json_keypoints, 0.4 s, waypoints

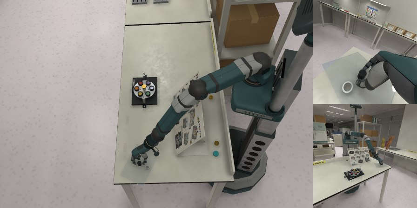R 559 514 924, -9 36 -93, 95 30 2, 20, tips 16 22 124, 15 71 126, 6 44 74. Base. Camera 191 1030 2565, 21 -48 -85, -95 -31 -6
{"arm": {"points": [570.4, 470.7, 1035.1, 540.2, 508.3, 923.4, 578.3, 520.3, 924.4], "thumb": [15.5, 22.4, 124.0], "index": [15.3, 71.1, 125.7], "middle": [6.5, 43.6, 73.7]}, "base": [0.0, 0.0, 0.000]}

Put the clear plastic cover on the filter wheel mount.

{"arm": {"points": [560.2, 432.4, 1011.0, 539.0, 511.7, 921.1, 579.7, 513.1, 922.0], "thumb": [15.7, 22.1, 124.1], "index": [15.2, 70.8, 125.7], "middle": [6.4, 43.8, 73.7]}}
